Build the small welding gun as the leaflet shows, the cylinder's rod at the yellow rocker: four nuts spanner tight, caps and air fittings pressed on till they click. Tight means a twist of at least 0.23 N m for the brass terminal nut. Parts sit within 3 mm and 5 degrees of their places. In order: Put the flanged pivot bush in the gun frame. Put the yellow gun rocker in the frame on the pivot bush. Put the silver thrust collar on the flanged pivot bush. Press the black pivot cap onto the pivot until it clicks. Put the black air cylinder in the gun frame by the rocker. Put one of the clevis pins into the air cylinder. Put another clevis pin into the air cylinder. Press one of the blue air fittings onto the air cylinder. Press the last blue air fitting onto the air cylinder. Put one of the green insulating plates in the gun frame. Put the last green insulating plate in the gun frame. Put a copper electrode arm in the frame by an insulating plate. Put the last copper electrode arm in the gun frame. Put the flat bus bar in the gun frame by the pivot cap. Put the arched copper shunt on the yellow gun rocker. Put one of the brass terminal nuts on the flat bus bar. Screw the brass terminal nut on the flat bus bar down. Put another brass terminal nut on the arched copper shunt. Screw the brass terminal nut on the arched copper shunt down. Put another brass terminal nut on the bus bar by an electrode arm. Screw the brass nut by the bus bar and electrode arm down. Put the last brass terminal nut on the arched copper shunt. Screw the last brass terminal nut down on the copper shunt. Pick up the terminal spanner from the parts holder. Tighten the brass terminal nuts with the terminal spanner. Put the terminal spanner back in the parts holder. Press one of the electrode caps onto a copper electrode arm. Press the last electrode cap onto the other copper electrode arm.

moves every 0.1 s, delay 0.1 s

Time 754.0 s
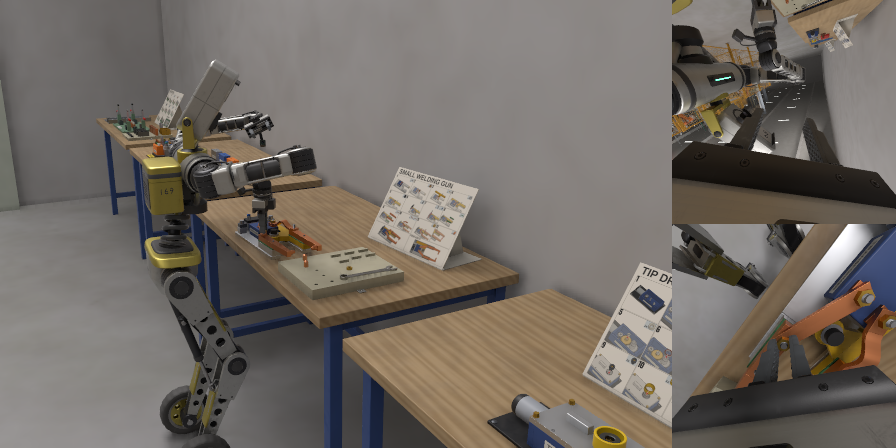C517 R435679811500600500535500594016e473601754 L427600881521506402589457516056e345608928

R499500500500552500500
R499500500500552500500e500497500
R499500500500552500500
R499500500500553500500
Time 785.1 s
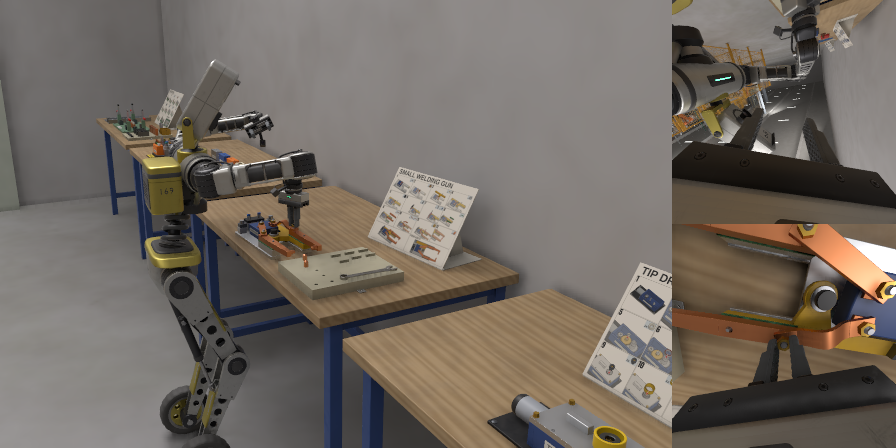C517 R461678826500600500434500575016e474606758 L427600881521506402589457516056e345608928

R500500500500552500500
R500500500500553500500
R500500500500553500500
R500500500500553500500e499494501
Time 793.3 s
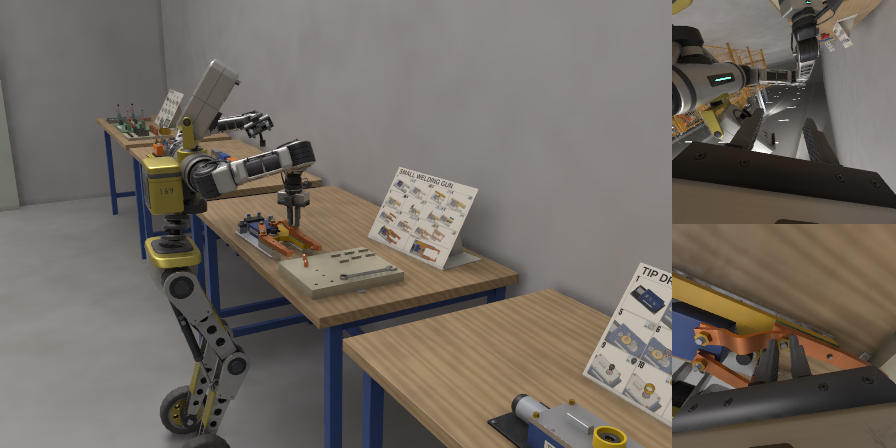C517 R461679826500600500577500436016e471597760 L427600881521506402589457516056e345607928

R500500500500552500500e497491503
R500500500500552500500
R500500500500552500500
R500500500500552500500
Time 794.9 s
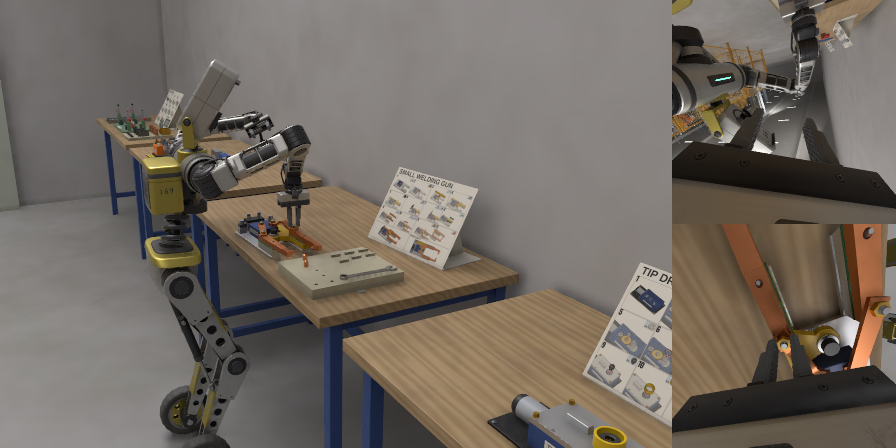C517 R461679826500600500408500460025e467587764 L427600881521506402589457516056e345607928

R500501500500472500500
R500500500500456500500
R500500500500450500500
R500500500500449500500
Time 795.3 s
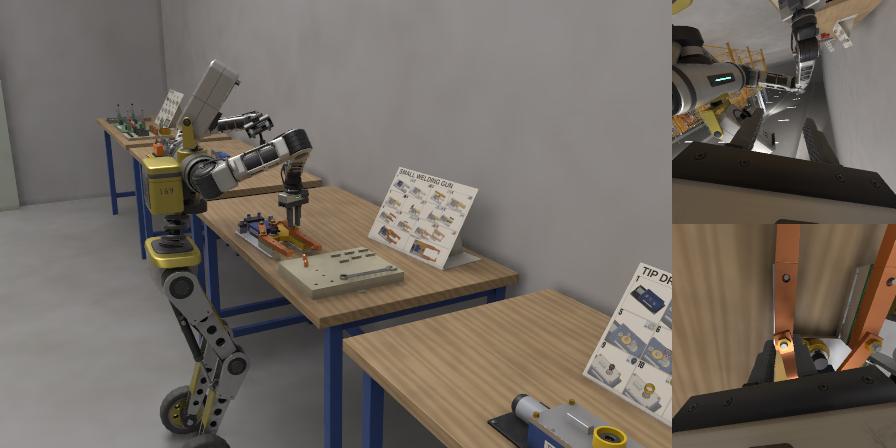C517 R461679826500600500445500416025e469591763 L427600881521506402589457516056e345607928

R500500500500448500500e502506498
R500500500500448500500
R500500500500449499500
R500500500500449500500
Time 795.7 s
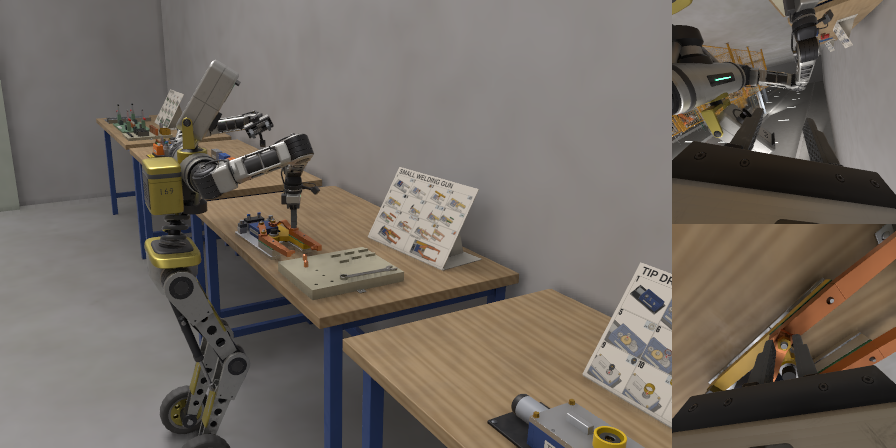C517 R461679827500600500521500402025e470594761 L427600881521506402589457516056e345608928

R500501499500448500500
R500500500500448500500
R500500500500448500500e502505499
R500500501500449500500
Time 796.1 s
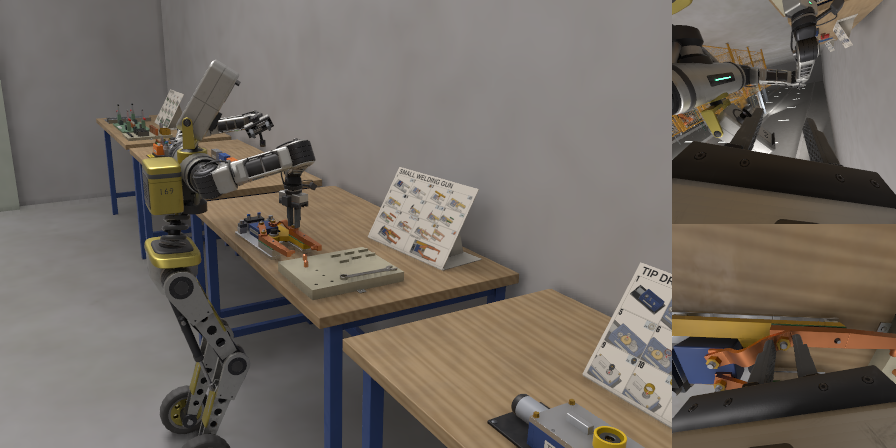C517 R461679826500600500589500455025e472598760 L427600881521506402589457516056e345607928

R500500500500449500500
R500500500500448500500
R500500500500448500500
R500500500500449500500e501504499
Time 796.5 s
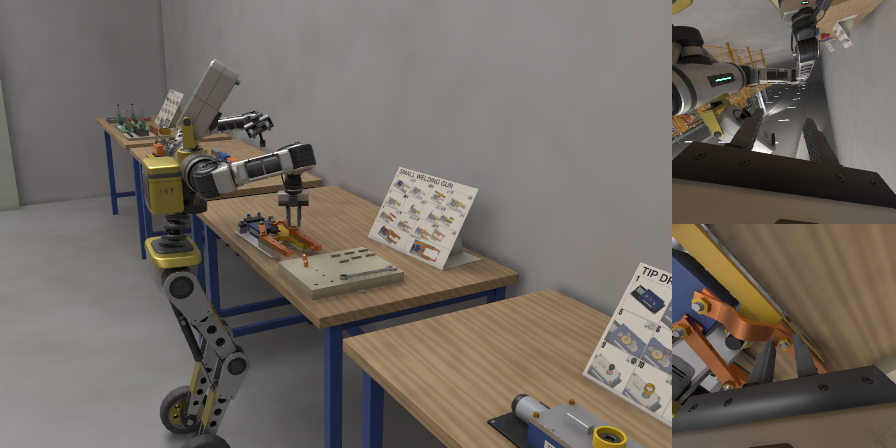C517 R461679826500600500597500523025e473601759 L427600881521506402589457516056e345607928

R500500500500449500500
R500500500500448500500
R500500500500448500500
R500500500500449500500e500502500
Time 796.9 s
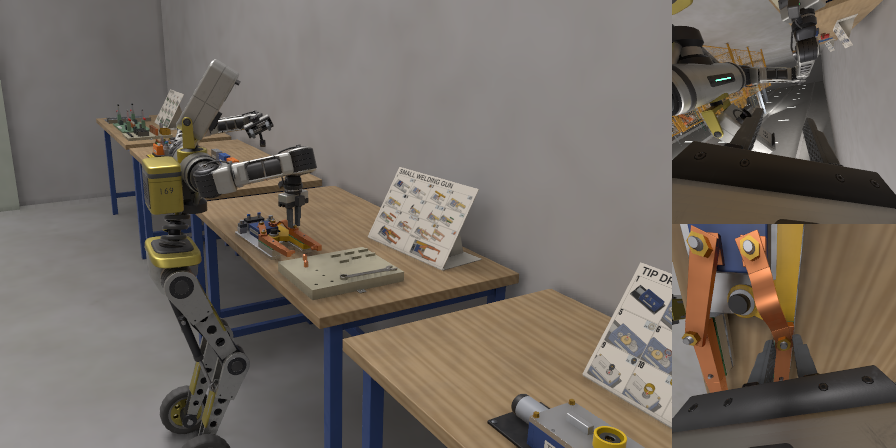C517 R461679826500600500552500585025e473603758 L427600881521506402589457516056e345607928

R500500500500449500500
R500500500500448500500
R500500500500448500500
R500500500499448500500
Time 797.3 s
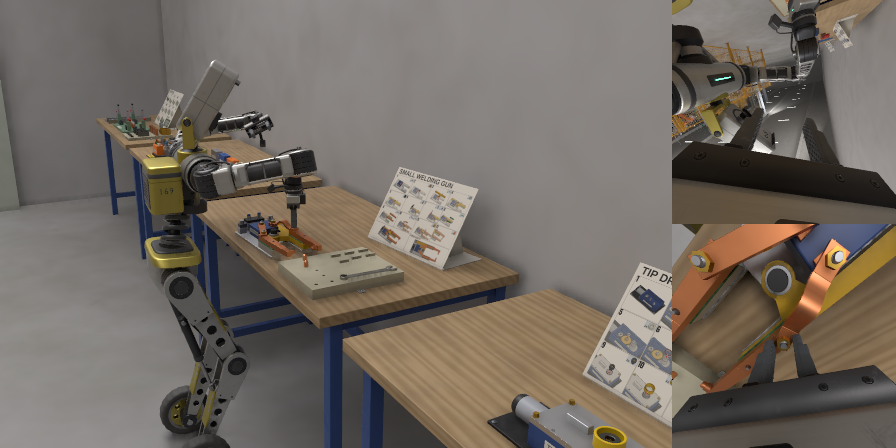C517 R461679826500600500467500594025e473605758 L427600881521506402589457516056e345608928

R500500500499448500500e500501502
R500500500500453500475
R500500500500473500500
R500500500500497500500
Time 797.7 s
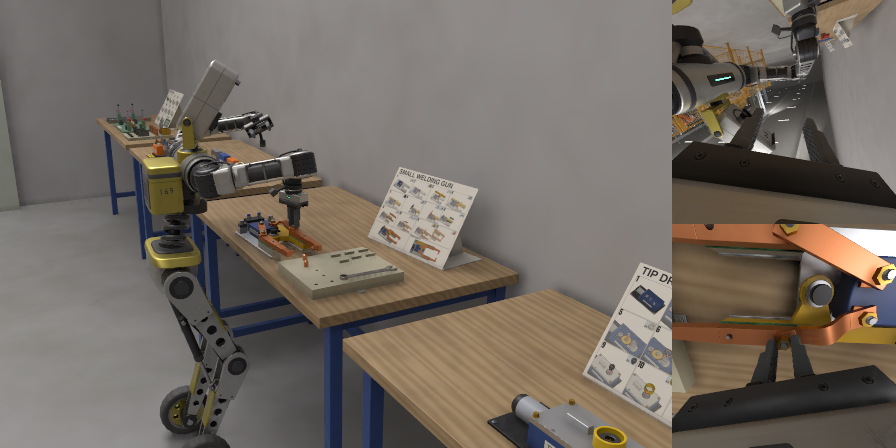C517 R461679826500600500423500564016e474605758 L427600881521506402589457516056e345608928

R500500500500523500500
R500500500500543500500
R500500500500551500500
R500500500500552500500e499494502
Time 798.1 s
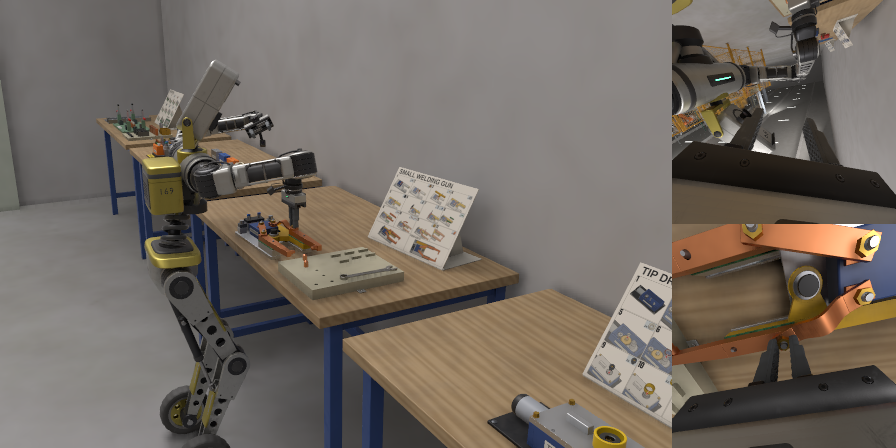C517 R461679826500600500467500595016e474605758 L427600881521506402589457516056e345608928

R500500500500552500500
R500500500500552500500
R500500500500552500500
R500500500500552500500e498493503
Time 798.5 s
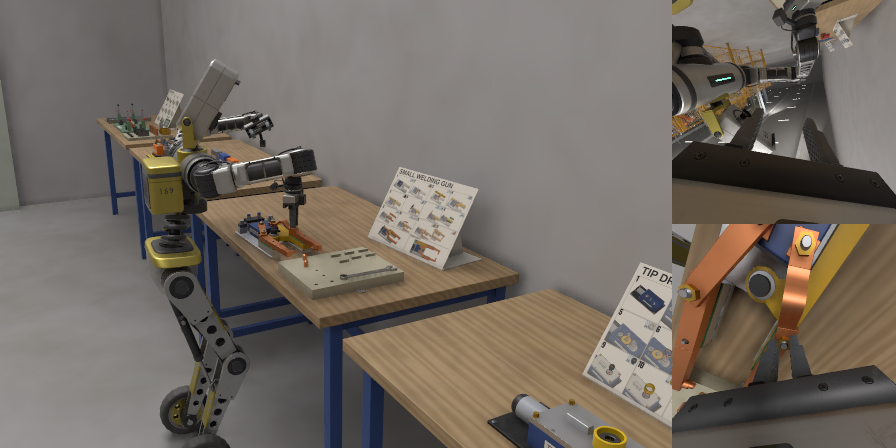C517 R461679826500600500545500589016e473603758 L427600881521506402589457516056e345607928

R500500500500552500500
R500500500500552500500
R500500500500552500500
R500500500500552500500
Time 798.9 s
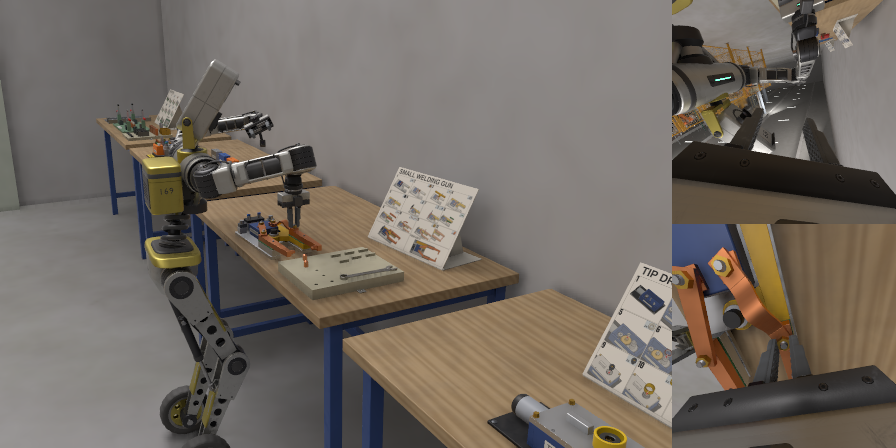C517 R461679826500600500595500530016e473601759 L427600881521506402589457516056e345607928

R500500500500552500500e498493502
R500500500500552500500
R500500500500553500500
R500500500500553500500
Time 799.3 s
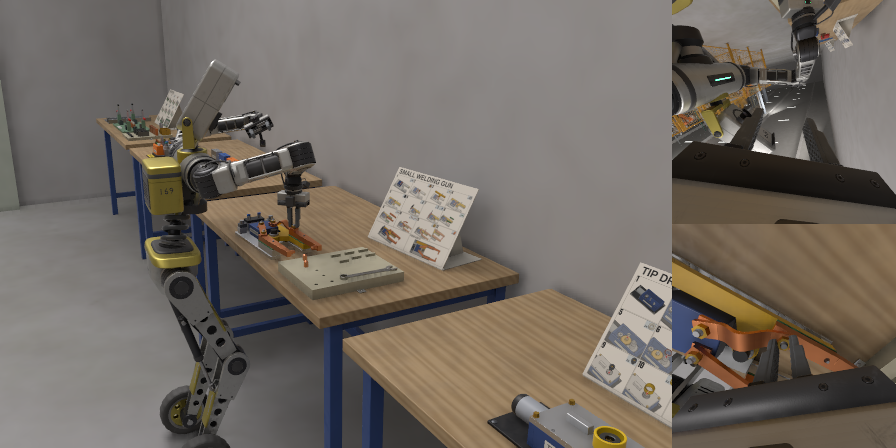C517 R461679826500600500588500452016e472598760 L427600881521506402589457516056e345608928

R500500500500552500500e497491503
R500500500500552500500
R500500500500552500500
R500500500500552500500
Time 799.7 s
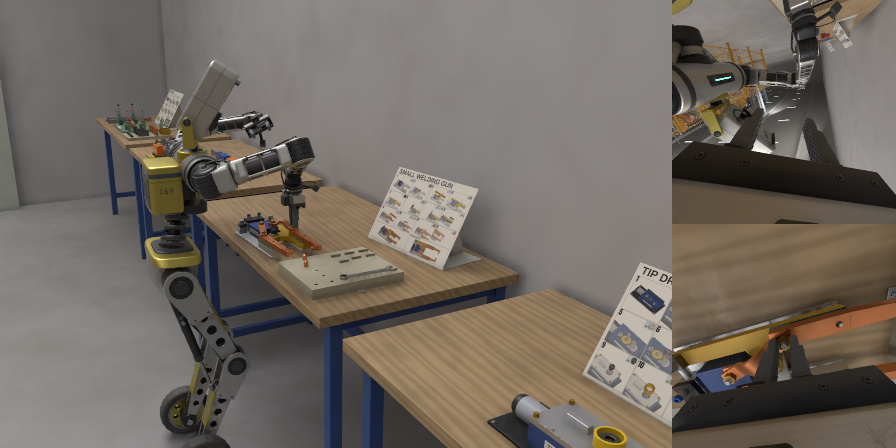C517 R461679826500600500527500404016e471595761 L427600881521506402589457516056e345608928

R500500500500552500500
R500500500500552500500
R500499500500552500500e495488505
R500499500500552500500
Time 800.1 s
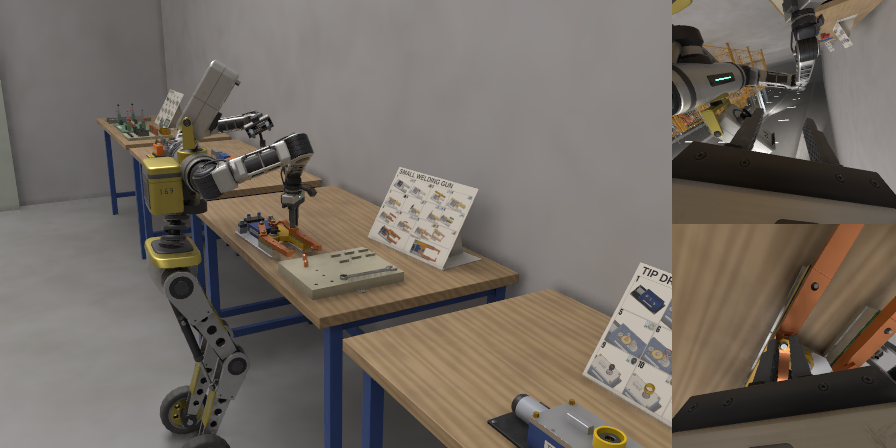C517 R461679826500600500450500413016e469591763 L427600881521506402589457516056e345608928

R500499500500552500500
R500499500500549500500
R500499500500530500500
R500499500500510500500
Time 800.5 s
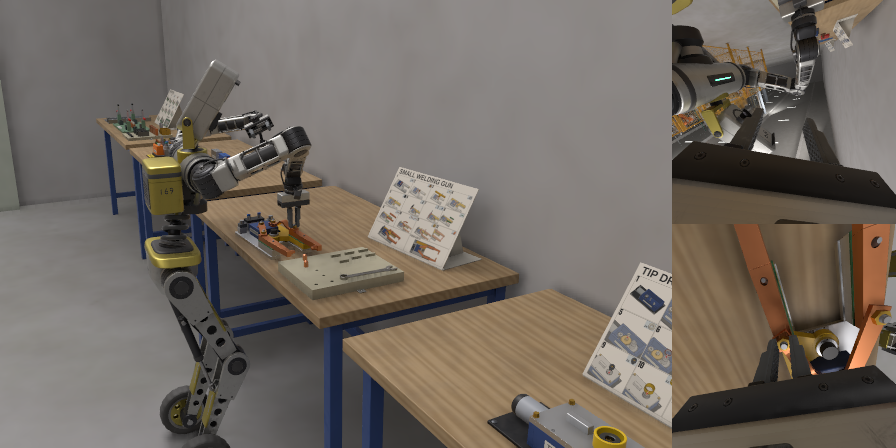C517 R461679826500600500408500462016e467588764 L427600881521506402589457516056e345608928

hold
hold
R500500500500495500510
R500500500500487500509
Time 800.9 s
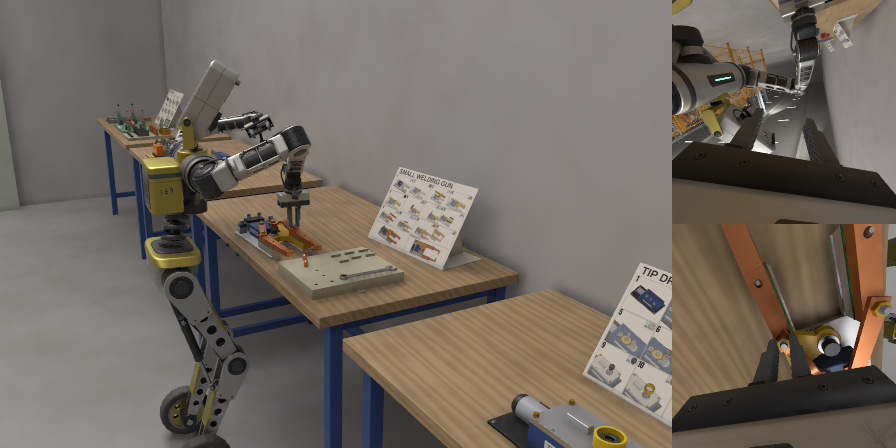C517 R461679826500600500408500460018e467588764 L427600881521506402589457516056e345608928

R500500500500471500500
R500501500500455500500
R500501500500448500500
R500500500500447500500
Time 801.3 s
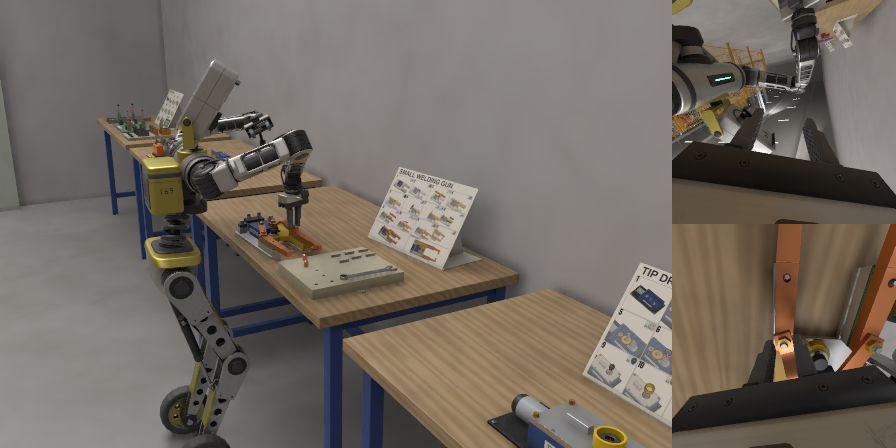C517 R461679826500600500447500415025e469592762 L427600881521506402589457516056e345608928

R500500500500446500500
R500500500500446500500e502505498
R500500500500447500500
R500500500500447499500
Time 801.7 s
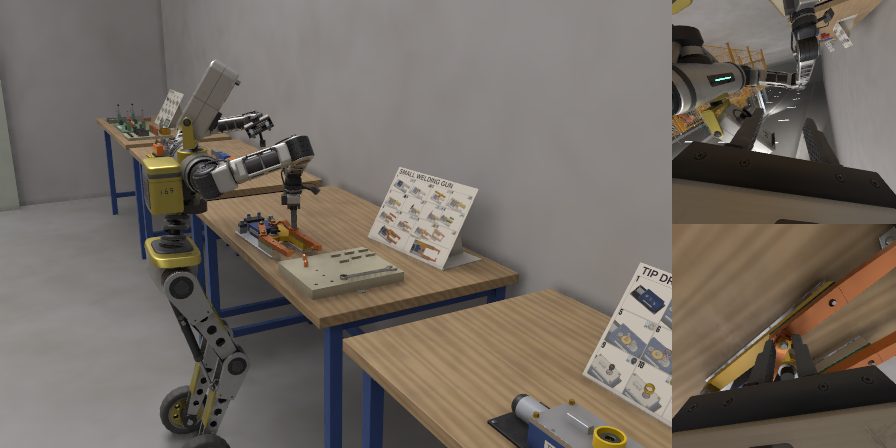C517 R461679826500600500526500403025e471595761 L427600881521506402589457516056e345608928

R500500500500447500500
R500500500500446500500
R500500500500446500500
R500500500500447500500e501504499
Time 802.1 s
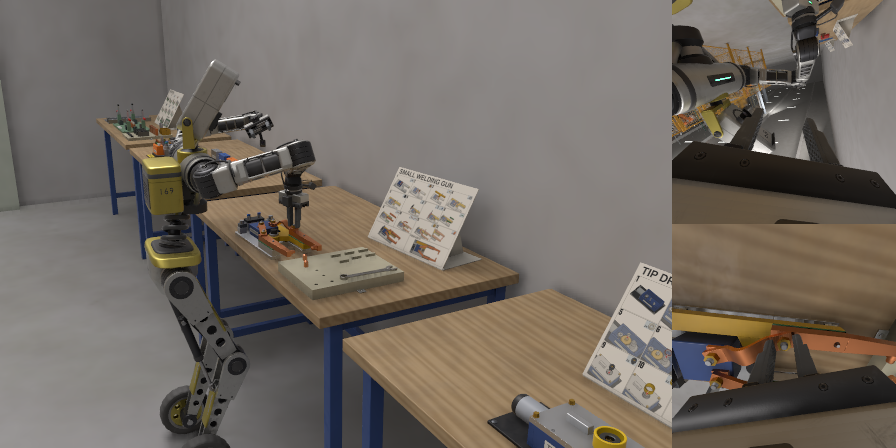C517 R461679826500600500588500453025e472599760 L427600881521506402589457516056e345608928

R500500500500447500500
R500500500500446500500
R500500500500446500500
R500500500500447500500
